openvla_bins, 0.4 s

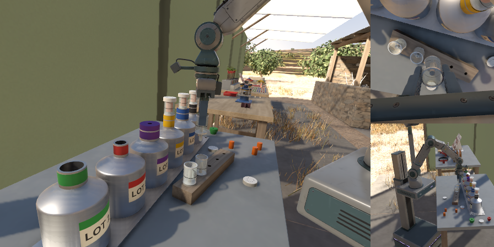R 50 -12 589, -6 96 28, 3 -28 96, 35. Base. Camera 338, 6 -96 -27

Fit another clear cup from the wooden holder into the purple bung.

77 86 103 125 159 138 72 128 128 128
